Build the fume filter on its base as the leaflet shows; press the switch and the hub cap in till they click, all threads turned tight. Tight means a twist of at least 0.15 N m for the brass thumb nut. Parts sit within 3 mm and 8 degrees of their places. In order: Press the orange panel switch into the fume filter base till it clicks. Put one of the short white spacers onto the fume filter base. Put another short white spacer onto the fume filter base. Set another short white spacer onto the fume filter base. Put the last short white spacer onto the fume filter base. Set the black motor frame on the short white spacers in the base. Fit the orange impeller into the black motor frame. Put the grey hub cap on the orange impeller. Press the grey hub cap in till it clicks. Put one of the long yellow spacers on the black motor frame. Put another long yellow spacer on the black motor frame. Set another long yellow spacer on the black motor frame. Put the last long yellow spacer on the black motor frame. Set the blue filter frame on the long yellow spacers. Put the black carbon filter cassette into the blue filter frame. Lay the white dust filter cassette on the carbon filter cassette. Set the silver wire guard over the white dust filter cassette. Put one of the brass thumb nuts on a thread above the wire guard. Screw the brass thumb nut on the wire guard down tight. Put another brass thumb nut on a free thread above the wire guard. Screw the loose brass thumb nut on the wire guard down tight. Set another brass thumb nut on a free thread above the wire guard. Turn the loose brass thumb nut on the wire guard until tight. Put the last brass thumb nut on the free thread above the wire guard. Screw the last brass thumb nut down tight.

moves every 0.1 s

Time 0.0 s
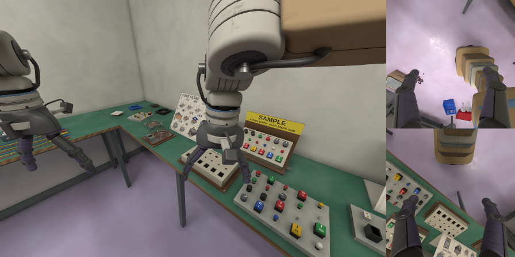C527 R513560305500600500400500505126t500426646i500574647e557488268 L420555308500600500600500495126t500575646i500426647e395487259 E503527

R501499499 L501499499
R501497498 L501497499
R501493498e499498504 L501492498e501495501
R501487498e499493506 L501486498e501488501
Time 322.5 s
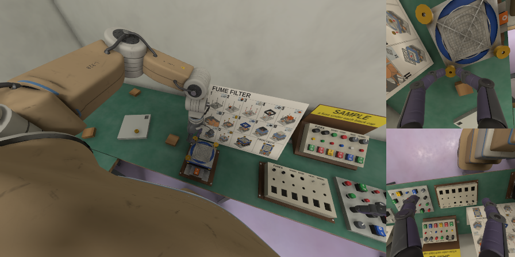C554 R609582245500600500412500547126t500426646i500574647e627503196 L502634332499600500437500422017t500517645i500483646e456539338 E528555

L498499499500524499500
L498499499500548499500
L499499499500560500500e507490499
L499499499500561501500
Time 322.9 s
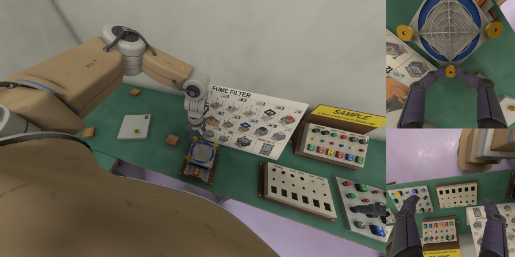C554 R609582245500600500412500547126t500426646i500574647e627503195 L502634331500600500411500455017t500517645i500483646e456537338 E528555

L499499499500562500500
L498499499500562500500e506488499
L498499500500561500500
L499499499500560500500
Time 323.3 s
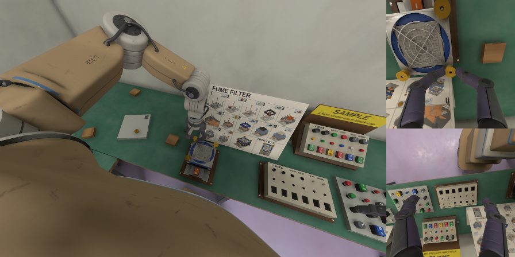C554 R609582245500600500412500547126t500426646i500574647e627503195 L502635332500600500413500549017t500517645i500483646e459532337 E528555

L499499499500561500500e508489497
L498499500500562500500e505493498
L498499500500560500500
L498499500500561500500e500502500
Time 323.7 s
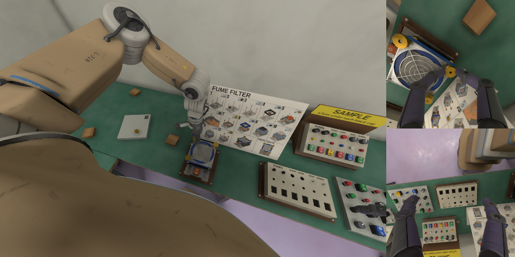C554 R609582245500600500412500547126t500426646i500574647e627503196 L502634332500600500480500598017t500517645i500483646e460529336 E528555

L499499500500562500500
L499500500500561500500e501503500
L499499500500562500500e501502500
L498499500500561500500e502502499
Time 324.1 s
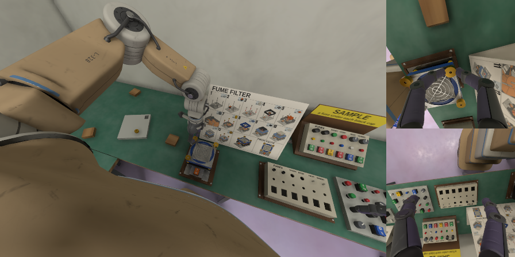C554 R609582245500600500412500547126t500426646i500574647e627503196 L502635332500600500562500578017t500517645i500483646e460529337 E528555

L499500500500561500500e503499499
L499499499500561500500e501501500
L499499499500561500500e501502500
L499500500500561499500
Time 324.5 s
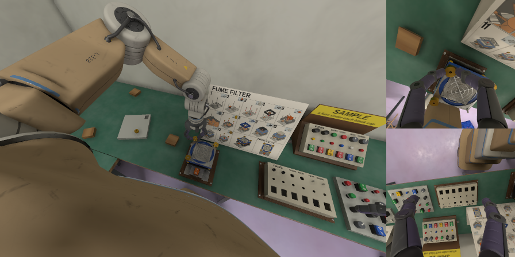C554 R609582246500600500412500547126t500426646i500574647e627503196 L502635332499600500600501504017t500517645i500483646e461529336 E528555

L499499499500561499500e500501500
L499499499500562500500
L499500500500561500500e499503501
L499500500500561500500t500489496i500516494
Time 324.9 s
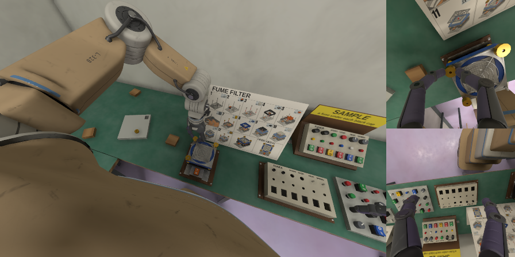C554 R609582245500600500412500547126t500426646i500574647e627503196 L502635332499600500575500434017t500517645i500483646e461529336 E528555

L498499499500561500500t500496499i500506499
L499499499500558500500t500501500i500499500
L499500499500537500500t500503500i500497500
L499500500500515500500t500505500i500496500
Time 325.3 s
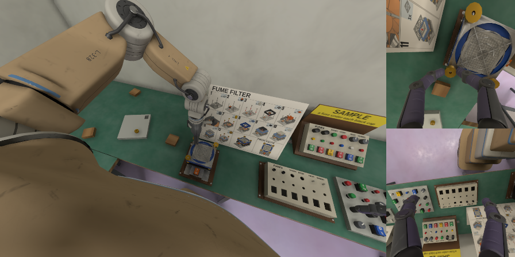C554 R609582246500600500412500547126t500426646i500574647e627503196 L502635332499600500501500400022t500519646i500481646e463526335 E528555

L498499500
hold
L498499499500495499500t500501500i500498500
L499499499500475499500t500501500
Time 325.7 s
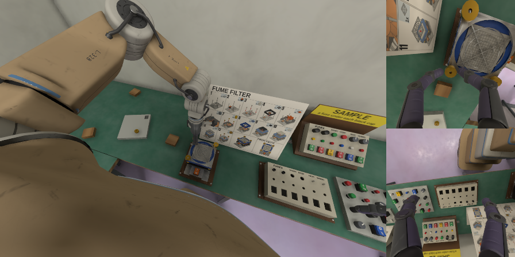C554 R609582245500600500412500547126t500426646i500574647e627503196 L502635332500600500500500400028t500523646i500478647e463526335 E528555

L498499499500453500500t500501500
L498499500500440500500i500499500
L498499500500438500500t500501500
L499499500500438500500
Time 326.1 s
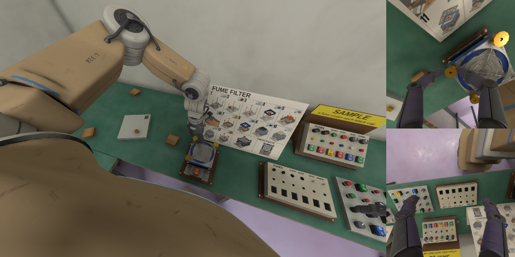C554 R609582245500600500412500547126t500426646i500574647e627503196 L502635332500600500569500427031t500524646i500477647e460531337 E528555

L499499499500438500500
L499499499500437500500
L498499499501437500500
L498499499501438500500e498510501
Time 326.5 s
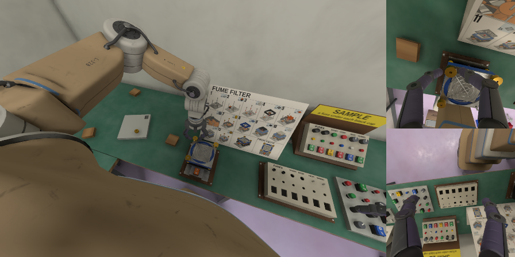C554 R609582245500600500412500547126t500426646i500574647e627503196 L502635332500600500600500506031t500524646i500476647e457536338 E528555

L499499499500437500500
L499499500500439500500
L499499500500438500500
L498499499500437500500
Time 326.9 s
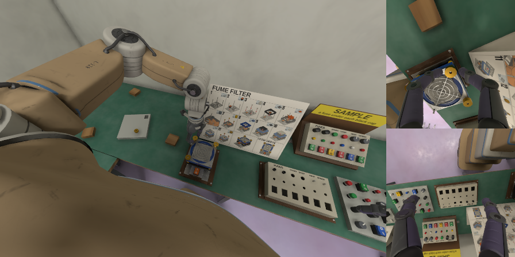C554 R609581245500600500412500547126t500426646i500574647e626503195 L502634332500600500558500581031t500524646i500476647e455540338 E528555

L498499499500437500500e501505499
L499499500501438500500e503500499
L500499499501437500500e503501499
L498500499500437500500e501501500
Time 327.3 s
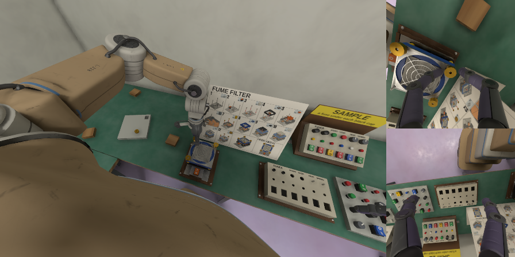C554 R609582245500600500412500547126t500426646i500574647e627503196 L502635332499600500473500596031t500524646i500476647e455542338 E528555

L499498499500438499500e501500500
L499498500500438499500e502499500
L498499499500437500500
L498499500500437500500e501499500
